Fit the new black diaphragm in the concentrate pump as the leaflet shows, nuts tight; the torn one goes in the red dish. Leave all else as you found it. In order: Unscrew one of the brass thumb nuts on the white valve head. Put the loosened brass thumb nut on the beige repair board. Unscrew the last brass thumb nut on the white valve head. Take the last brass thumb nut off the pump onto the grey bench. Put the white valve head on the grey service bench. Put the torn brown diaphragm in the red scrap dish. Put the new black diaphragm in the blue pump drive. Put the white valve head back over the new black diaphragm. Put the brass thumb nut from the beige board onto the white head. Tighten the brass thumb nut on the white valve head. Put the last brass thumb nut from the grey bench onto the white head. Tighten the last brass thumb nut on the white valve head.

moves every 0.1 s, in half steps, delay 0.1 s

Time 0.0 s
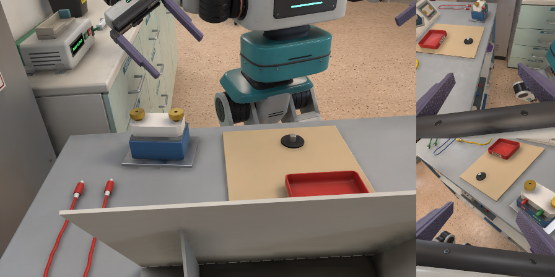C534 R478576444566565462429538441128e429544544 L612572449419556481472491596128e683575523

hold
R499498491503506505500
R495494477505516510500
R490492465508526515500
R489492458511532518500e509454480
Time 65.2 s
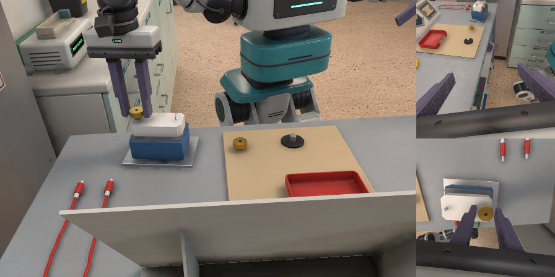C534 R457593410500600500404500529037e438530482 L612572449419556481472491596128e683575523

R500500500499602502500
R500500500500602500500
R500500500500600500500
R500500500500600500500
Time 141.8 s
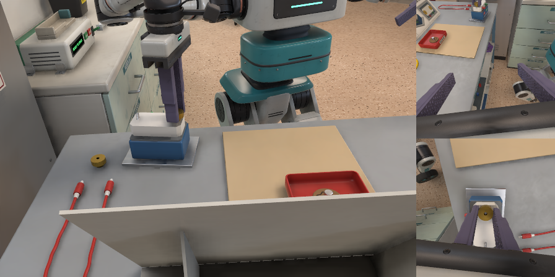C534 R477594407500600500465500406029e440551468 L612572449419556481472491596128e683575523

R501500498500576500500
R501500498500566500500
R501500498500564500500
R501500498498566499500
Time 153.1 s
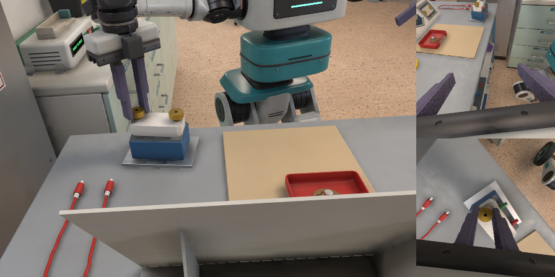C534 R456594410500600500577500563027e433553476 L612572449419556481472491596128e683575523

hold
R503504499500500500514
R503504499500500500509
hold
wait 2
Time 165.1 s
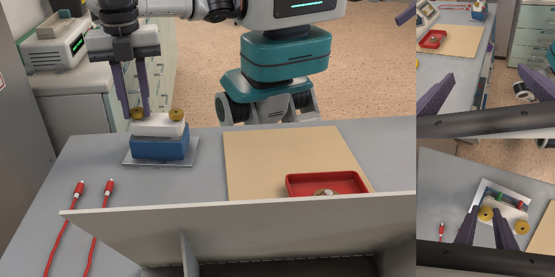C534 R456594410500600500599500514029e433553476 L612572449419556481472491596128e683575523

hold
R500500500501508498500
R500500500501546498500
R500500500500586500500e499496504
R500500500500604500500
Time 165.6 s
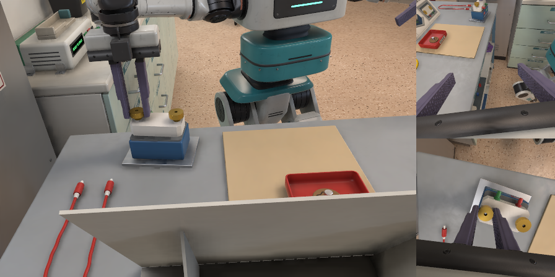C534 R456594410500600500600500498029e433554476 L612572449419556481472491596128e683575523

R500500500500606500500
R500500500500606500500
R500500500500606500500
R500500500500606500500e499498504
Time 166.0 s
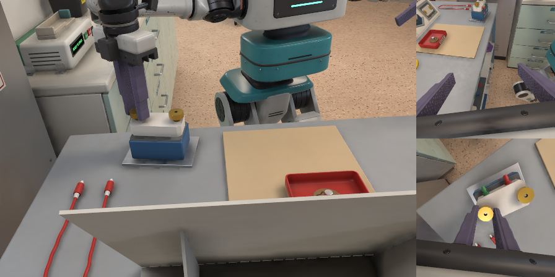C534 R456594410500600500568500427029e434553476 L612572449419556481472491596128e683575523

R500500500500606500500
R500500500500606500500
R500500500500606500500
R500500500500606500500
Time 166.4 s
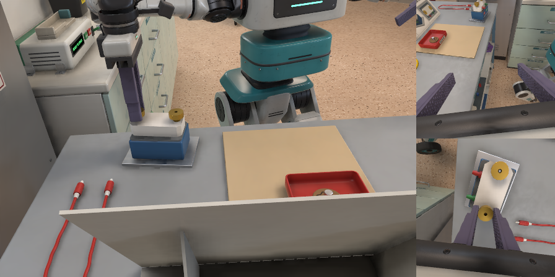C534 R457594410500600500493500400029e434553476 L612572449419556481472491596128e683575523

R500500500500606500500e498498506
R500500500500608500500
R500500500500608500500
R500500500500606500500
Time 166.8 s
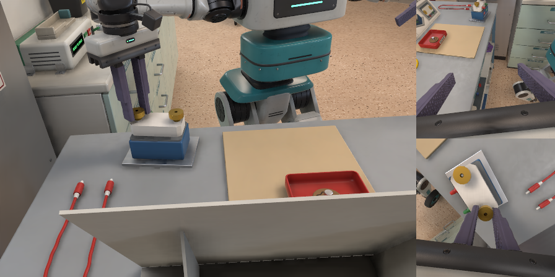C534 R456594410500600500422500437029e434553476 L612572449419556481472491596128e683575523

R500500500500606500500
R500500500500606500500e498496506
R500500500500606500500
R500500500500606500500
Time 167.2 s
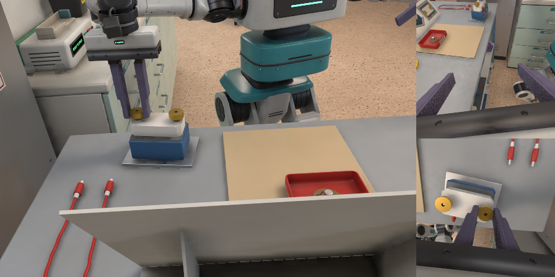C534 R456594410500600500401500514029e433553476 L612572449419556481472491596128e683575523

R500500500500606500500
R500500500500606500500
R500500500500606500500
R500500500500606500500e499496504
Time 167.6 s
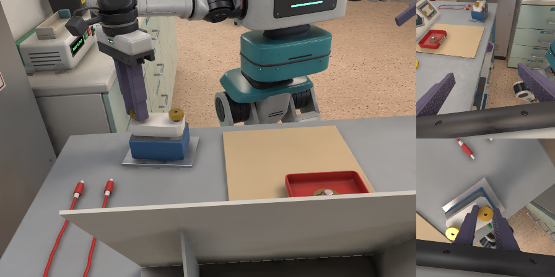C534 R456594410500600500442500582029e433553476 L612572449419556481472491596128e683575523

R500500500500606500500
R500500500500606500500
R500500500500606500500
R500500500500608500500
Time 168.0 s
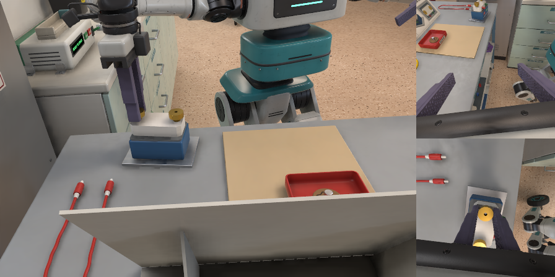C534 R456594410500600500520500598029e433553477 L612572449419556481472491596128e683575523

R500500500500600500500
R500500500500560500500
R500500500500520500500
hold
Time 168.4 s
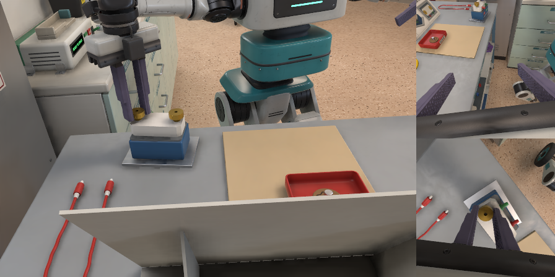C534 R456594410500600500577500564029e433553476 L612572449419556481472491596128e683575523

hold
R500500500500500500514
R500500500500500500507
hold
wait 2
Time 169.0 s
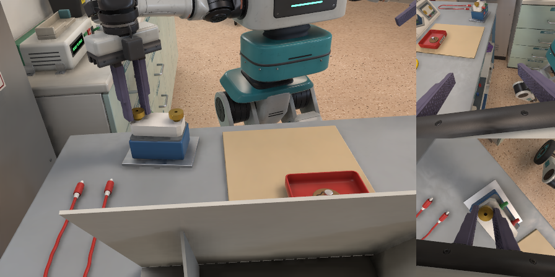C534 R456594410500600500578500563033e433553476 L612572449419556481472491596128e683575523

hold
R500500500500492500500
R500500500500454500500e502490501
R500500500500414500500
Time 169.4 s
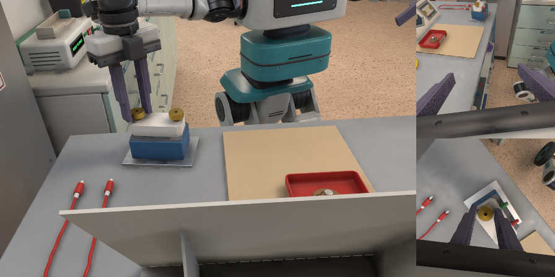C534 R456594410500600500573500569036e433553476 L612572449419556481472491596128e683575523

R500498500500398500500
R500502500500394500500
R500500500500394500500
R500500500500394500500
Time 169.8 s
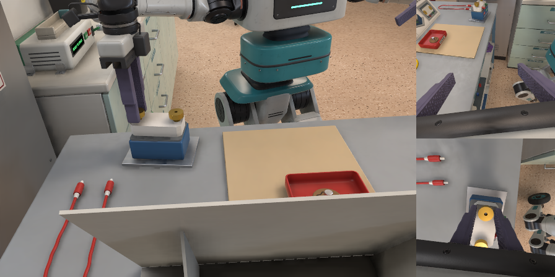C534 R457594410500600500503500600036e433552477 L612572449419556481472491596128e683575522

R500500500500394500500
R500502500500394500500
R500500500500394500500e499496502
R500500500500394500500
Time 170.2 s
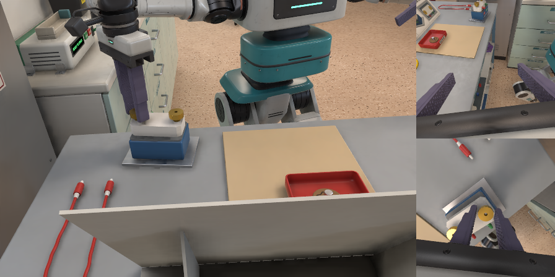C534 R456594410500600500429500571036e434553476 L612572449419556481472491596128e683575522

R502498501498394499500
R500500500500394500500
R500500500500394500500
R500500500500394500500
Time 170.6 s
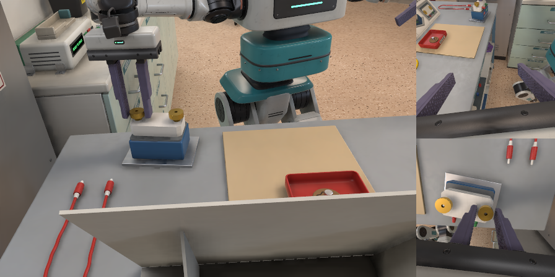C534 R457594410500600500400500497036e433553476 L612572449419556481472491596128e683575523

R500500500500394500500e499496502
R500500500500394500500
R500500500500394500500
R500502500500394500500
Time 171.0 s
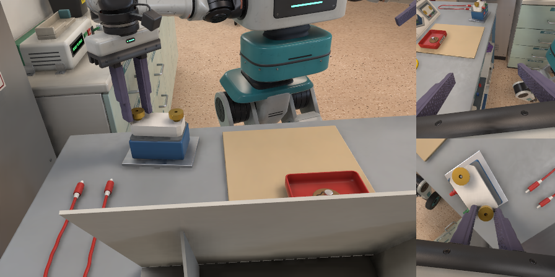C534 R457594410500600500434500425036e433553476 L612572449419556481472491596128e683575523

R500500500500394500500
R500498500500394500500
R500500500500394500500e499496504
R500500500500394500500
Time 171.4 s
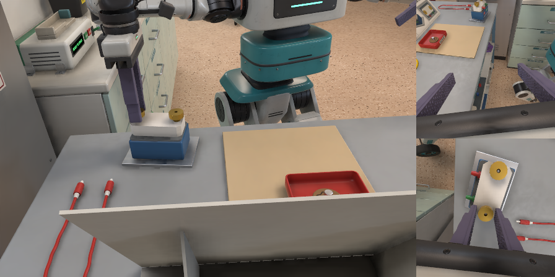C534 R457594410500600500510500401036e433553476 L612572449419556481472491596128e683575523

R500500500500394500500
R498502499500394500500
R498500499500394500500
R500500500500394500500
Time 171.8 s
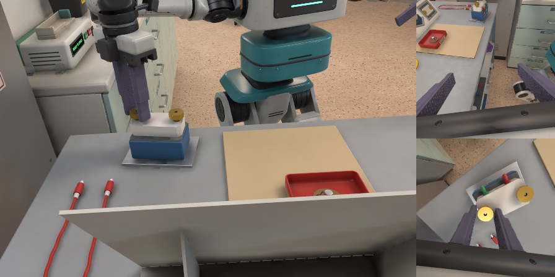C534 R456594410500600500580499439036e433553476 L612572449419556481472491596128e683575523

R502500501500394500500
R500500500499402502500e503492499
R500500500499440502500
R500498500500480500500
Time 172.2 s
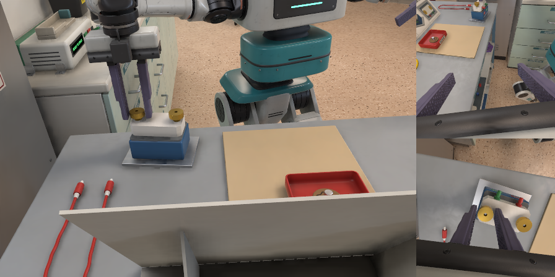C534 R456594410500600500600500509036e433553476 L612572449419556481472491596128e683575523

hold
R500500500500500500485
hold
hold
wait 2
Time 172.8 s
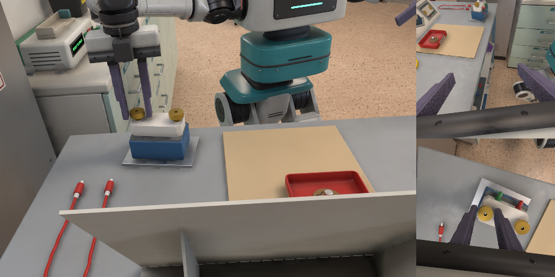C534 R457594410500600500599500513036e433553476 L612572449419556481472491596128e683575522

hold
R500500500500508500500
R500500500500546500500
R500500500500586500490
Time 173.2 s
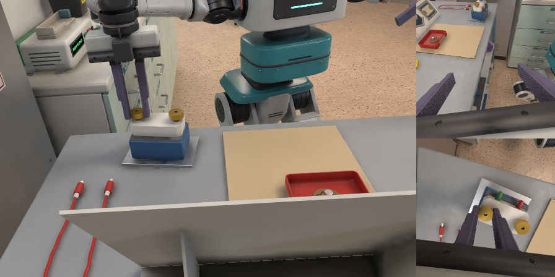C534 R456594410500600500599500511027e433553476 L612572449419556481472491596128e683575522

R500500500500602500500
R500500500500606500500
R500500500500606500500
R500500500500606500500
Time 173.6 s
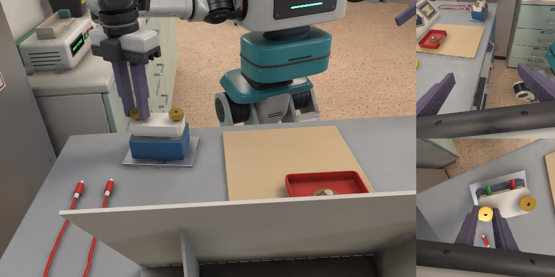C534 R456594410500600500581500442027e434553476 L612572449419556481472491596128e683575522

R500500500500606500500e499494502
R500500500500606500500
R500500500500606500500
R500500500500606500500
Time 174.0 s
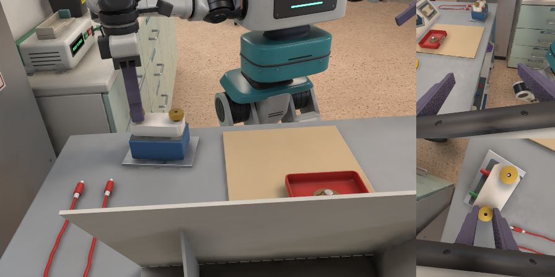C534 R456594410500600500513500401027e434553476 L612572449419556481472491596128e683575523

R500500500500606500500
R500500500500606500500
R500500500500608500500e499496504
R500500500500608500500
